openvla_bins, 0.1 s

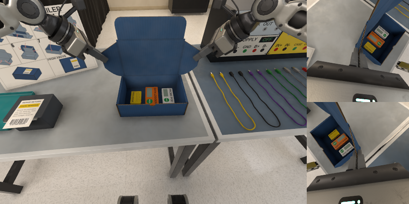R 158 -163 469, -52 27 81, 46 -71 54, 2. L -175 -154 460, 49 24 83, 53 68 -51, 2. Base. Head -1 50. Camera 435, 0 -65 -76

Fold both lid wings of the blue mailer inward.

124 133 125 130 142 146 0 132 133 125 130 114 110 0 128 128 128 128 128
